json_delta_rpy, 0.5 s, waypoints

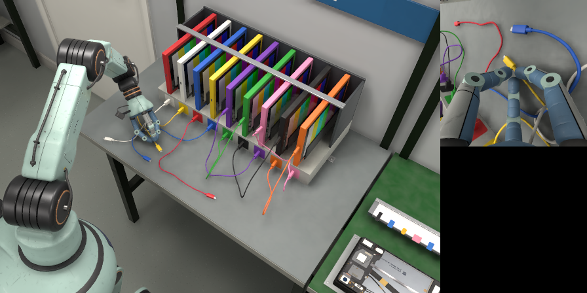R 434 123 28, -24 -69 -68, 24 64 -73, 6, tips 0 -11 147, 9 5 147, -9 6 146. Base. Camera -179 -655 1205, 48 38 -79, 61 -79 -1

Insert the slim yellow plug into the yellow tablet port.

{"arm": {"position": {"x": -4.2, "y": -10.9, "z": -4.0}, "rotation": {"roll": 0.0, "pitch": 0.0, "yaw": 1.0}, "index": {"index_x": -0.2, "index_y": -0.1, "index_z": -0.2}, "middle": {"middle_x": -0.6, "middle_y": -0.1, "middle_z": 0.7}}, "base": {"forward": 0.0, "left": -0.2, "turn_left": 0.0}}
